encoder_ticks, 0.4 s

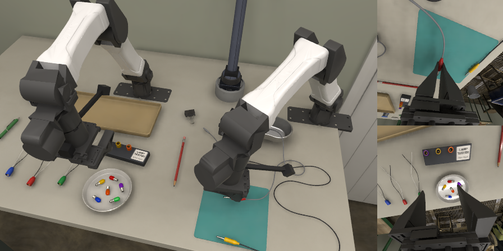R joints 0 30 69 86 89 1, 398 -295 116, -8 2 -100, 1 100 2, 75. L joints 34 39 71 66 85 -48, 423 75 39, 2 -11 -99, 99 13 1, 9. Camera 807 43 705, -66 -16 -74, -22 98 -1
2050,2385,2836,3025,3059,2058,75,2438,2487,2852,2799,3018,1498,9

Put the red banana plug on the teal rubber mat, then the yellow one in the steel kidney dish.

2050,2385,2836,3025,3059,2058,75,2436,2498,2894,2745,3018,1507,0
